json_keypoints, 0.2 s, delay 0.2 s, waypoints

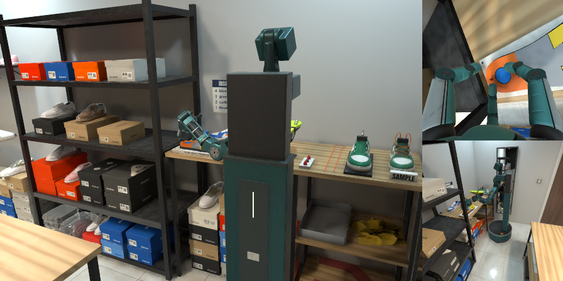R 383 589 81, 51 26 -82, -71 -42 -57, 49, tips 0 -34 152, 29 17 153, -27 16 153. Base. Camera -1168 -340 559, 86 43 -27, 44 -90 -3
{"arm": {"points": [322.6, 556.8, 179.9, 407.9, 603.1, 101.3, 359.0, 574.1, 61.7], "thumb": [0.0, -33.9, 152.2], "index": [29.0, 16.7, 153.4], "middle": [-27.2, 15.7, 153.0]}, "base": [0.0, 0.0, 0.000]}

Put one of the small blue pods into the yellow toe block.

{"arm": {"points": [322.9, 556.9, 184.4, 408.1, 603.9, 105.7, 357.7, 574.4, 65.5], "thumb": [0.0, -33.5, 152.2], "index": [29.1, 16.4, 151.7], "middle": [-27.7, 16.2, 152.0]}}
